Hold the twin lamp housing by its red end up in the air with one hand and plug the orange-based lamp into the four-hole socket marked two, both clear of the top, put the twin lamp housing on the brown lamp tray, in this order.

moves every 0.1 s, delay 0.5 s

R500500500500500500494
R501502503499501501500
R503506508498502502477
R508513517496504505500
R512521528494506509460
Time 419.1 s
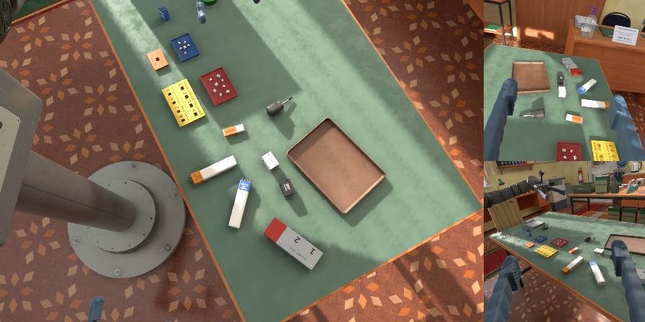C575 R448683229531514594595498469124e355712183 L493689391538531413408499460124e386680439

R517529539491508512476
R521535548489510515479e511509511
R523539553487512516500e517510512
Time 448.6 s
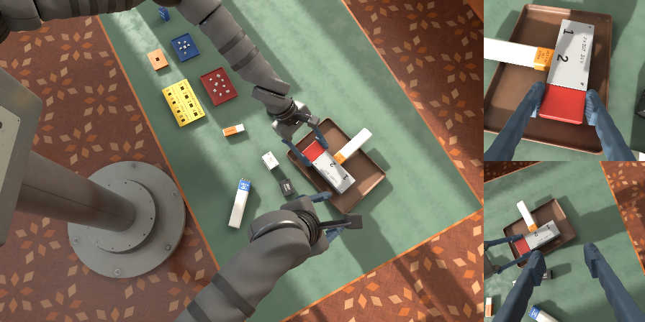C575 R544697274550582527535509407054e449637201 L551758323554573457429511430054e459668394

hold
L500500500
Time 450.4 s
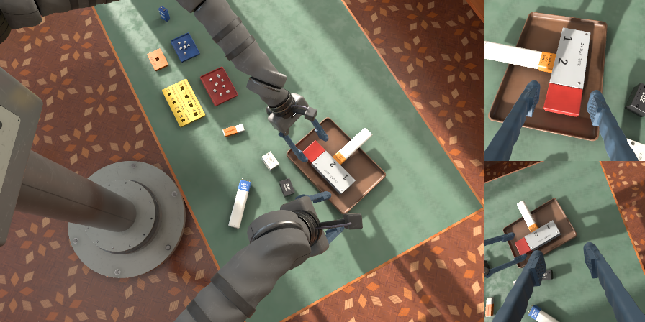C575 R544697274550582527535509407054e449637201 L548749326554572457429512430067e457664401

L490488507
hold
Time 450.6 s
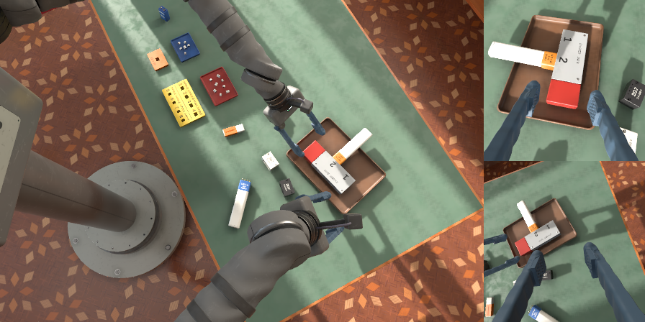C575 R544697274550582527535509407054e449637201 L544743328554572457429512430067e454661406

hold
hold
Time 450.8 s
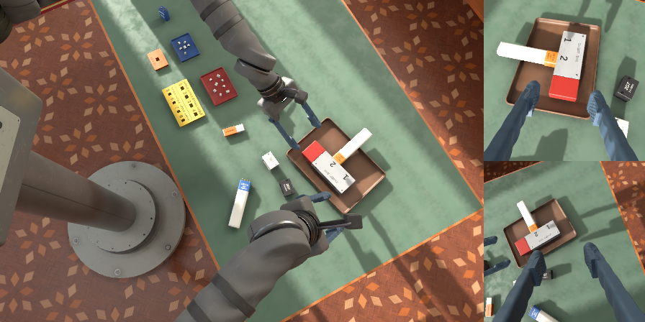C575 R544697274550582527535509407054e449637201 L540738331554572457429512430067e452657411

hold
hold
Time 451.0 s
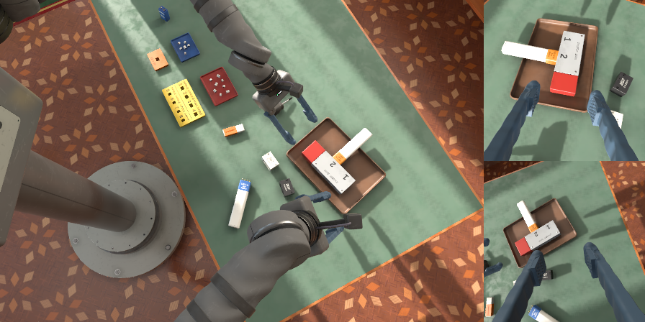C575 R544697274550582527535509407054e449637201 L538734333554572457429512430067e449654415

hold
hold
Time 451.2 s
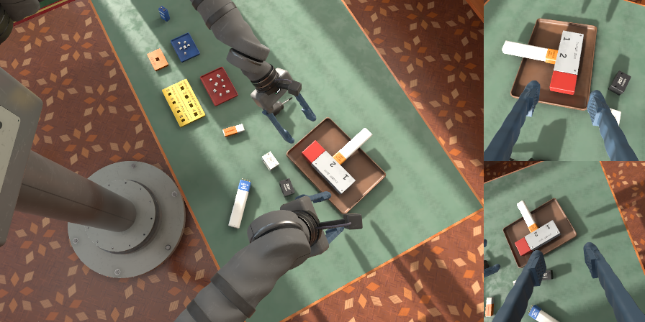C575 R544697274550582527535509407054e449637201 L537734334554572457429512430067e448653416

hold
hold
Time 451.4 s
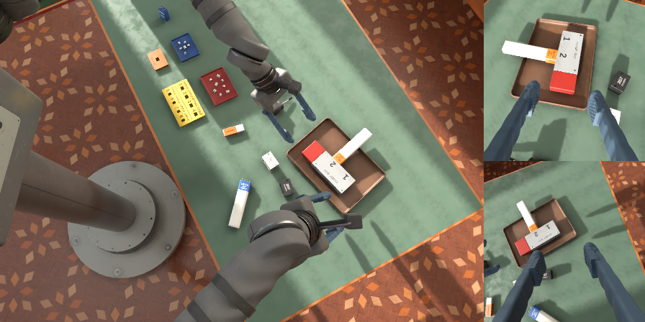C575 R544697274550582527535509407054e449637201 L537734334554573457429511430067e448653417

hold
hold
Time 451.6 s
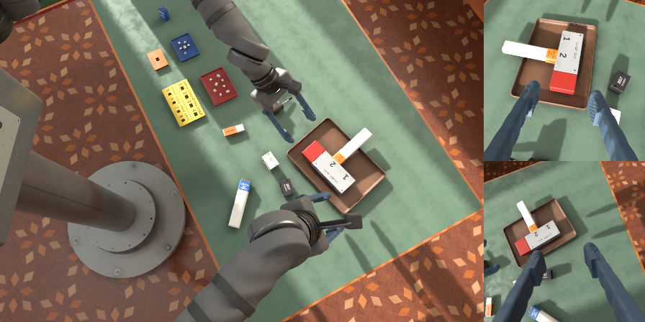C575 R544697274550582527535509407054e449637201 L537734334554573457429511430067e448653417

hold
hold
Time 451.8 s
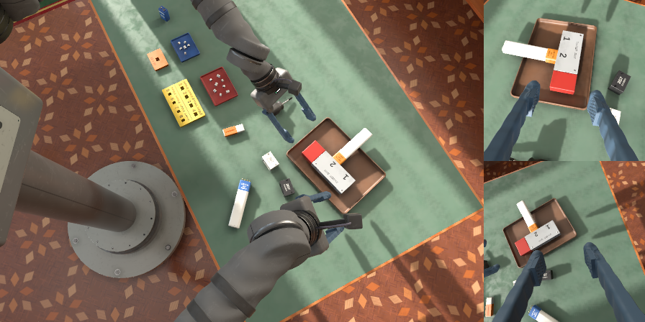C575 R544697274550582527535509407054e449637201 L537734334554573457429511430067e448653417

hold
hold
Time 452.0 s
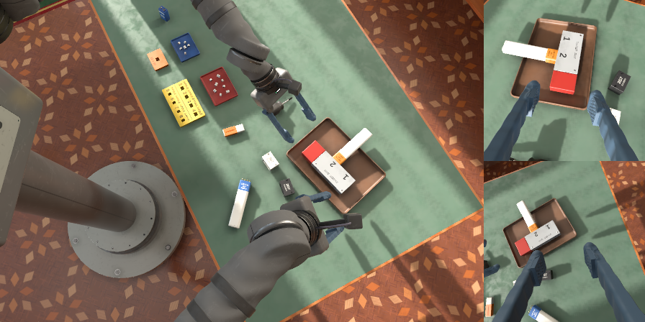C575 R544697274550582527535509407054e449637201 L537734334554573457429511430067e448653417

done
